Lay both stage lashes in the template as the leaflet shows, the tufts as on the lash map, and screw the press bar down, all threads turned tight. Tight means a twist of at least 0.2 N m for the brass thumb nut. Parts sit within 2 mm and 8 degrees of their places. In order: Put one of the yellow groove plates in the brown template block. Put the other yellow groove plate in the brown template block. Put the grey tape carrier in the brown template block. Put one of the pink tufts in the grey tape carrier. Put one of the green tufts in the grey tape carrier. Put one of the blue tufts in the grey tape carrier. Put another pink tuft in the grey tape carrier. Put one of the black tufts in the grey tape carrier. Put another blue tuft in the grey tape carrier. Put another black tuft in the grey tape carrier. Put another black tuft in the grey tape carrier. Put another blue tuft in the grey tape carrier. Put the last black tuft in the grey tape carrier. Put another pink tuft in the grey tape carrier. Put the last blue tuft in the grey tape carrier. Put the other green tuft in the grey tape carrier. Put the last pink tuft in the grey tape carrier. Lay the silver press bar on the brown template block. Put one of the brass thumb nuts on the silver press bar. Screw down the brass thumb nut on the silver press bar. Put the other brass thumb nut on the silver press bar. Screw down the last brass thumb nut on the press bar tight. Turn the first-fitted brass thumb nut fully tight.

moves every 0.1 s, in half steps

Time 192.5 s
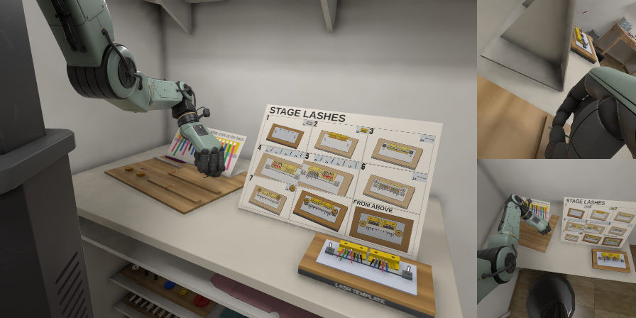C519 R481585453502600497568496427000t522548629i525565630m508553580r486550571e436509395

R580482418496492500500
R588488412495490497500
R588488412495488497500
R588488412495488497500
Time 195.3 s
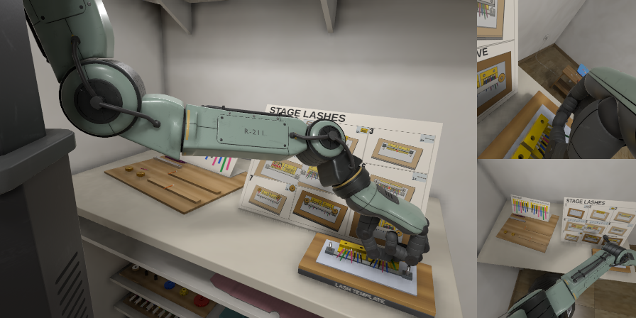C519 R572588363513599496593486465000t522548629i525565630m508553580r486550571e452516356

R500514500508498497500
R500512500
hold
hold
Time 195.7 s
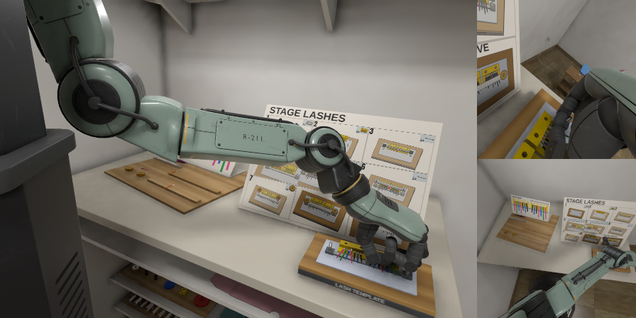C519 R572590363514599498593486465000t522548629i525565630m508553580r486550571e452516356

hold
hold
Rt500502499
Rt500501500i500499500
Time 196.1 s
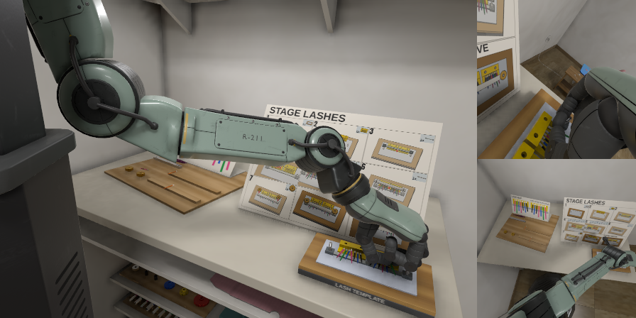C519 R572590363514599498593486465000t522548629i525565630m508553580r486550571e452516356

Rt500499500i500501500
hold
R500500500t500496500i499505500m500499504r500499504
Rt500496500m500499506r500499506
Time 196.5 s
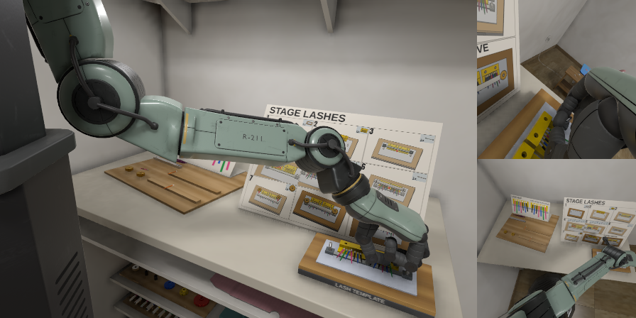C519 R572590363514599498593486465000t522545629i525568631m508553583r486549573e452516356

Rm500500506r501499506
Rm500499504r501499505
Rm500500503
Rr500500502
hold
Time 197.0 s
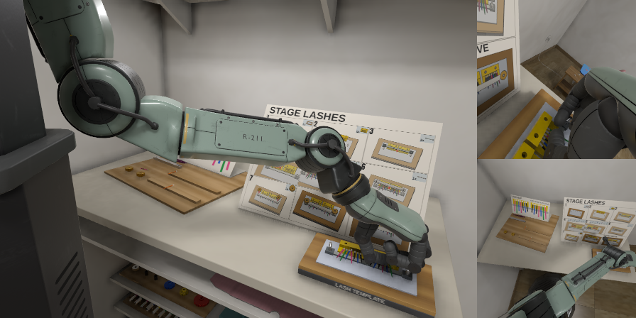C519 R572590363514599498593486465000t522543629i524570631m508552589r487548580e452516356

Rm500500501
R499498502
R495484504500498500500
R486472511
R462476530500494500500
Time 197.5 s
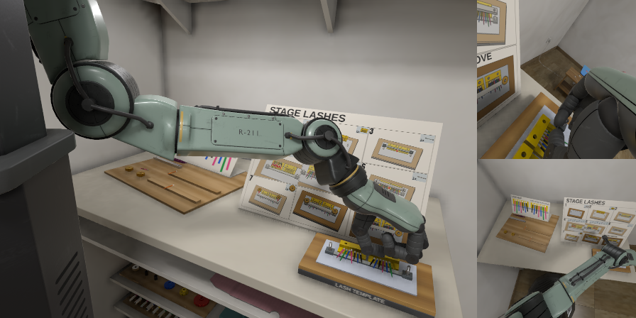C519 R569586365514599498593486466000t522543629i524570631m508552589r487548580e450517356

R440488552500490500500
R422496568502486501500
R412500576501484503500
R405502580501480503500
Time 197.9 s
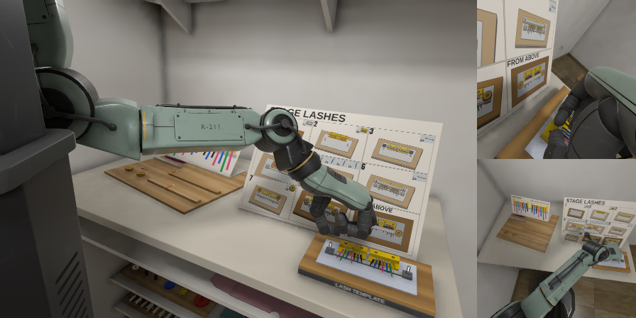C519 R552585381514599500596487477000t522543629i524570631m508552589r487548580e436519355

R407502581501478503500
R407502581501476503500
R407502581501474503500
R407502581500472504500
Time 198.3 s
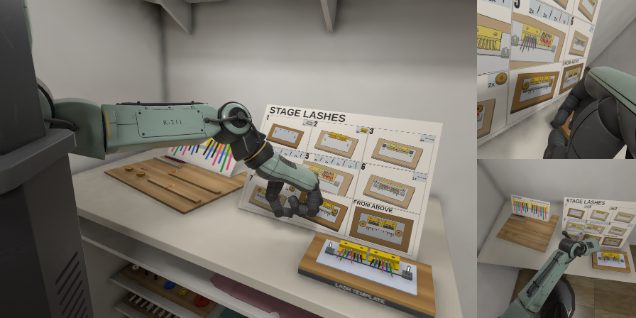C519 R531585399513599501599488495000t522543629i524570631m508552589r487548580e423520349

R406502582502472505500
R406502582502472505500
R407502581500470504500
R407502581500468504500
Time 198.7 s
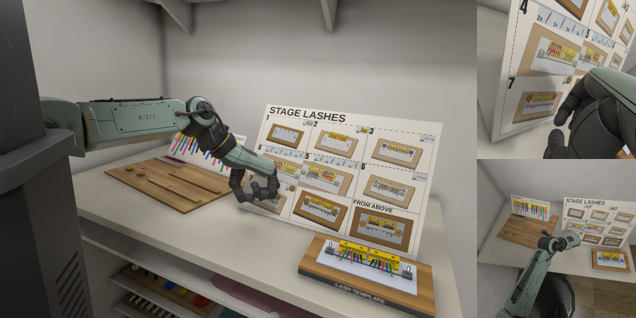C519 R510585416510599502598490517000t522543629i524570631m508552589r487548580e418519343

R407502581502468505500
R406502582502468505500
R406502582500470504500
R406502582500470504500
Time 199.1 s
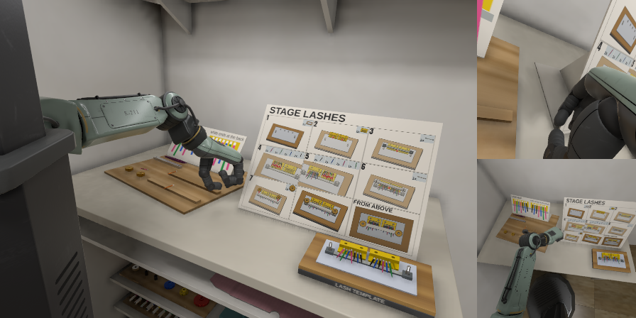C519 R489585435508600504592492539000t522543629i524570631m508552589r487548580e420519340

R406502582500468504500
R406500582500468504500
R408500583500470504500
R406502582500472504500
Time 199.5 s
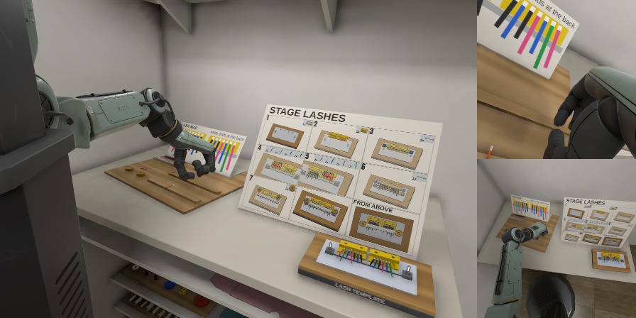C519 R468585453506600504580493559000t522543629i524570631m508552589r487548580e424519344

R406500582500472504500
R406500582500474504500
R408500583498476504500
R408502583498476504500
